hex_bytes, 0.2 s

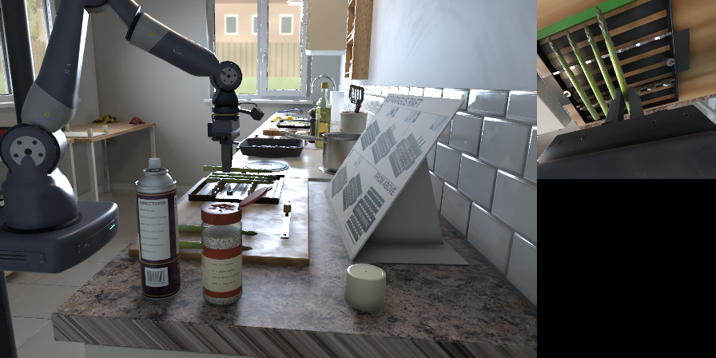R -102 209 992, 1 100 -1, -11 0 -99, 12. Base. Camera 285, 0 23 97, 100 -1 0

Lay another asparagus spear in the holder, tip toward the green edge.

8078017F9800800800EB4800800800
